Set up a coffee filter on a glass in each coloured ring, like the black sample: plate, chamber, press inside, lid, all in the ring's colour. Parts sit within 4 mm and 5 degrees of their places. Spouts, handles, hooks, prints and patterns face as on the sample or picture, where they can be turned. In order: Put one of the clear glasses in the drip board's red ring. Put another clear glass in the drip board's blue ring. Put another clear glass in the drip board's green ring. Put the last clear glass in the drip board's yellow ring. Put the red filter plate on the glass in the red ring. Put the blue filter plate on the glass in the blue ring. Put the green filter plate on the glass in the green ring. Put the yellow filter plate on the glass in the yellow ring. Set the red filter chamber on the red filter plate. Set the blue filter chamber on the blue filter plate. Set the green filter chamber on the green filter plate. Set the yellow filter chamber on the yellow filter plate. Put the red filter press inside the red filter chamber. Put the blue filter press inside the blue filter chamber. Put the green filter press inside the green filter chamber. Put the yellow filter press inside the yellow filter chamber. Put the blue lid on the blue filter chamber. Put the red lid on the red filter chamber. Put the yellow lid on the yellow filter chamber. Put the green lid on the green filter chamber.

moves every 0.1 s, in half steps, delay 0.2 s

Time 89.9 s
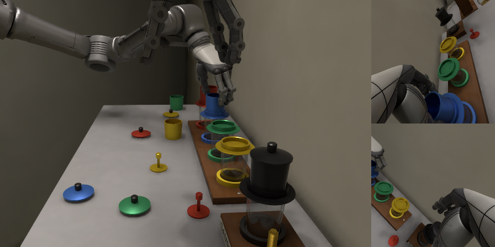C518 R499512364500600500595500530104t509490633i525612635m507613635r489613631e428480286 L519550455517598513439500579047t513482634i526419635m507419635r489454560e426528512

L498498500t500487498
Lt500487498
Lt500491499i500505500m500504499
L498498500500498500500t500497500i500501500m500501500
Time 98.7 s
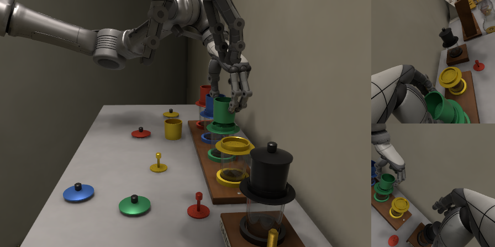C518 R499512364500600500595500530104t509490633i525612635m507613635r489613631e428480286 L522546426500600500439500579047t513482634i526419636m507419636r489454560e439523493

Lt500486498
L498504502t500486498
L498512506t500486498
L498516504t500486498
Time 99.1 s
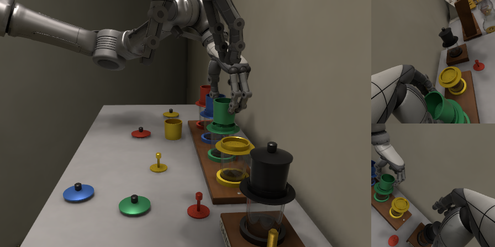C518 R499512364500600500595500530104t509490633i525612635m507613635r489613631e427480286 L522546426500600500439500579047t513482634i526419636m507419636r489454560e438523493

L498516502t499486498
L496512500t499486498
L496506500t499486498m500506499
L498502500t499486498
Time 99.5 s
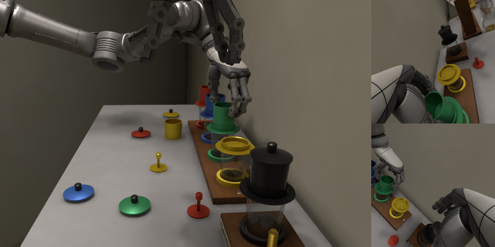C518 R499512364500600500595500530104t509490633i525612635m507613635r489613631e428480286 L522550426500600500439500579047t513482634i526419636m507419636r489454560e438525493

Lt499486498
Lt499486498
Lt499486498
Lt499489498i499505499m500505499
Lt500496500i500502500m500502500
L496500502500498500500t500501500i500499500m500499500
